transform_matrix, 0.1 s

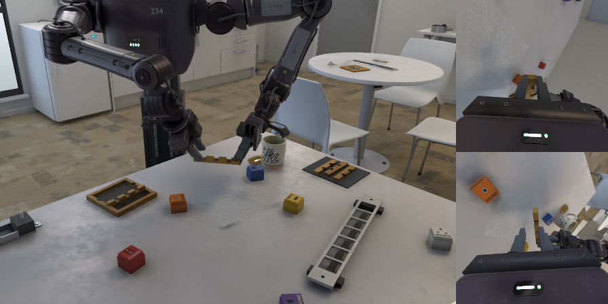R 418 176 164, -41 40 -82, -86 11 49, 26. L 386 286 131, 74 -44 -51, 55 -4 84, 19. Base. Camera 1435 242 640, -91 1 -42, 1 100 1
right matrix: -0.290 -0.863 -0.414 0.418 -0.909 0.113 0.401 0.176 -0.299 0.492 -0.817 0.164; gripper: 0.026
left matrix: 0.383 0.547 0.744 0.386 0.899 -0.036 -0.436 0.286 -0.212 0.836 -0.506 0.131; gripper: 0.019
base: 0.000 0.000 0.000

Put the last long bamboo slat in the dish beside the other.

right matrix: -0.317 -0.855 -0.411 0.414 -0.901 0.136 0.411 0.187 -0.295 0.501 -0.814 0.156
left matrix: 0.433 0.494 0.754 0.400 0.884 -0.072 -0.461 0.267 -0.173 0.867 -0.468 0.130; gripper: 0.000
